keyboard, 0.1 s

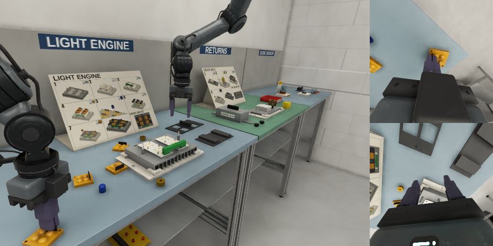R -6 266 906, 0 100 0, 100 0 -10, 61. L -263 351 359, 0 100 0, -25 0 -97, 1. Base. Camera 381, 2 32 95, 100 -5 0

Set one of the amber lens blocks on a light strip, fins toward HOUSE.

L> d3 r9 w8 q1 x1
